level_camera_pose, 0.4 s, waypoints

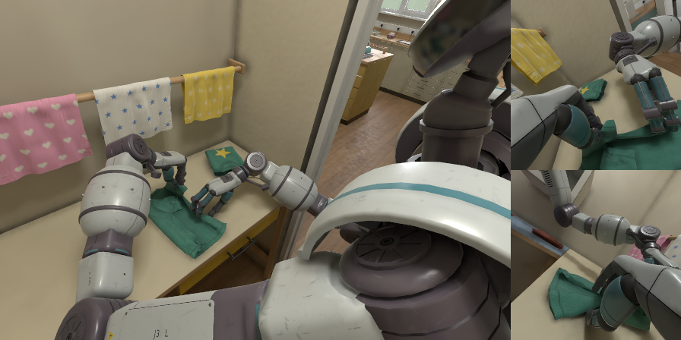R -97 690 616, -43 84 -32, -68 -54 -50, 40, tips 22 28 153, 29 89 155, 6 88 155. L -210 634 699, 8 99 12, -52 15 -84, 0, tips 21 -47 154, 31 -64 155, 7 -62 154. Base. Camera 1526, 7 61 79, 99 -12 0
R476672404457584468432446450040t500500500i500500500m500500500 L448659425508599512448515416000t500500500i500500500m500500500 B500500500

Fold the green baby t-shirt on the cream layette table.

R476673404457584468432446450040t499500500m500499500 L448656425515596523448527419000t505459480i497529486m500511494
